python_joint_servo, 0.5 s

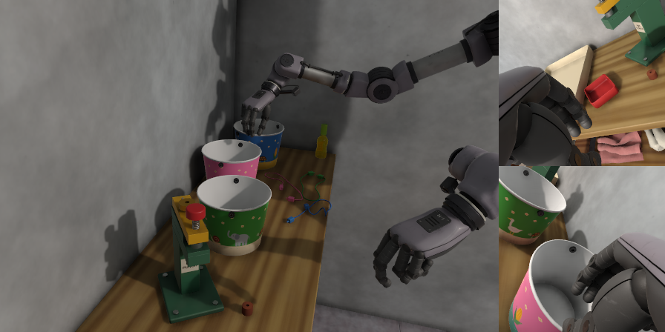R joints 49 25 52 52 -74 -52, 687 -417 191, 13 9 -99, 80 58 16, 26, tips 15 26 124, 22 67 125, 5 67 125, -11 40 66, -27 38 59. L joints 20 8 102 6 -76 3, 598 317 193, 16 1 -99, -99 -3 -16, 26, tips 15 -27 124, 22 -68 125, 5 -67 125, -11 -40 66, -27 -38 59. Torso joints 536. Base. Camera 958 794 627, -19 -89 -41, -98 19 4
right.servo_j([0.862, 0.430, 0.912, 0.904, -1.289, -0.903])
right.gripper.move(0.026)
right.move_thumb(0.015, 0.026, 0.124)
right.move_index(0.022, 0.067, 0.125)
right.move_middle(0.005, 0.067, 0.125)
right.move_ring(-0.011, 0.040, 0.066)
right.move_little(-0.027, 0.038, 0.059)
left.servo_j([0.351, 0.140, 1.782, 0.109, -1.327, 0.052])
left.gripper.move(0.026)
left.move_thumb(0.015, -0.027, 0.124)
left.move_index(0.022, -0.068, 0.125)
left.move_middle(0.005, -0.067, 0.125)
left.move_ring(-0.011, -0.040, 0.066)
left.move_little(-0.027, -0.038, 0.059)
torso.move(0.536)
base.move(0.000, 0.000, 0.000)

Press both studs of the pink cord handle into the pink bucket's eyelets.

right.servo_j([0.800, 0.394, 1.059, 0.787, -1.297, -0.794])
right.move_thumb(0.015, 0.027, 0.124)
right.move_ring(-0.012, 0.040, 0.065)
left.servo_j([0.350, 0.144, 1.784, 0.111, -1.328, 0.053])
left.move_index(0.022, -0.069, 0.125)
left.move_ring(-0.012, -0.040, 0.065)
